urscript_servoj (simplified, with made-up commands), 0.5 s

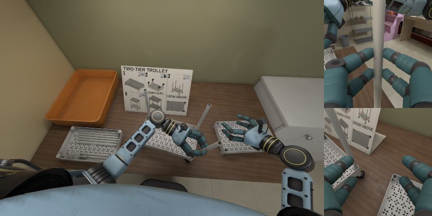R joints -28 11 24 129 66 -63 38, 418 -261 244, 71 49 -50, 57 -82 0, 70, tips 19 -43 131, 19 43 131, -19 43 131, -19 -43 131. L joints 5 0 -30 89 84 -86 4, 288 -132 237, -42 -89 -14, -90 43 0, 8, tips 19 13 130, 19 -12 131, -19 -12 130, -19 13 130. Torso joints 801. Base. Head 8 56. Camera 122 8 749, 55 8 -83, 14 -99 0
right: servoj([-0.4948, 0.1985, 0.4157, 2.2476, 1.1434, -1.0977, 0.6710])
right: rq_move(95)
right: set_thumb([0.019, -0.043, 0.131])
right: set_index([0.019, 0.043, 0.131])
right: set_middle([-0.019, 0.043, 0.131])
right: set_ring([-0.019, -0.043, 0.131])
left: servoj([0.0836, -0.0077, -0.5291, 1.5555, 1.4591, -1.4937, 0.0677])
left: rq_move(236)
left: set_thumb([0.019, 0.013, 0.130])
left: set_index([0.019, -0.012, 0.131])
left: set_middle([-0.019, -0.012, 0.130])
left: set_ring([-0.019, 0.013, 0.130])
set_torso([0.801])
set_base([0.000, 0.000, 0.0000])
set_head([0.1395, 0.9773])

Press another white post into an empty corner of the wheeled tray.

right: rq_move(96)
left: servoj([0.0812, -0.0037, -0.5272, 1.5596, 1.4609, -1.4955, 0.0677])
left: rq_move(255)
left: set_thumb([0.019, 0.003, 0.126])
left: set_index([0.019, 0.006, 0.122])
left: set_middle([-0.019, 0.005, 0.122])
left: set_ring([-0.019, -0.005, 0.121])
